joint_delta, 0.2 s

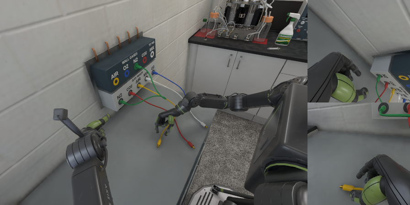R joints 34 26 -44 106 51 -54 51, 474 31 53, -17 69 -70, 97 24 1, 17, tips 15 25 124, 15 69 125, 6 44 74, -10 41 66, -21 39 59. L joints 119 68 -116 99 -69 36 -79, 576 252 284, 32 -91 -26, -68 -41 60, 17, tips 15 -24 124, 15 -69 125, 7 -43 74, -10 -40 66, -21 -39 59. Torso joints 418. Base. Camera 191 441 694, 47 -59 -66, -80 -59 -4

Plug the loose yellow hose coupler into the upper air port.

R502492493487506506487499t500500500i500499500m500500499r500500500l500500500 Lt500500500i499500500m500500500r500500499l500500500 B500500500
